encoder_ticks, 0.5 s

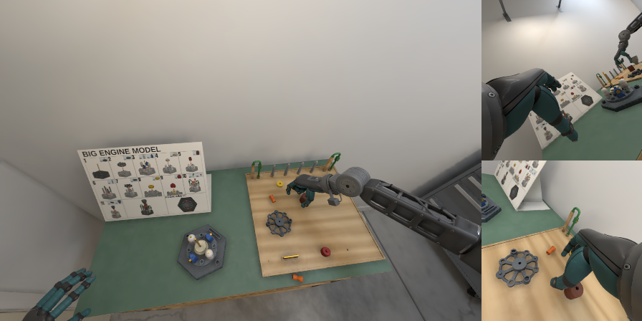R joints 54 67 -71 101 89 -42 -4, 526 -261 87, -12 18 -98, 83 56 0, 36, tips 15 11 125, 15 82 125, 7 43 74, -10 40 66. L joints 93 132 -137 126 11 40 38, 299 376 150, 64 -42 -64, -55 34 -76, 96, tips 15 12 123, 21 -106 124, 4 -106 125, -13 -107 122. Torso joints 503. Base. Camera 235 -9 721, 62 -8 -78, -12 -99 0
2657,2805,1243,3200,3060,1572,1999,36,15,11,125,15,82,125,7,43,74,-10,40,66,3102,3546,488,3480,2178,2507,2481,96,15,12,123,21,-106,124,4,-106,125,-13,-107,122,503,0,0,2048

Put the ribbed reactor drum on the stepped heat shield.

2633,2790,1285,3057,3219,1516,1725,36,15,12,125,15,82,125,7,43,74,-10,40,66,3102,3546,488,3480,2178,2506,2480,96,15,12,123,21,-106,124,4,-106,125,-13,-107,122,503,0,0,2048
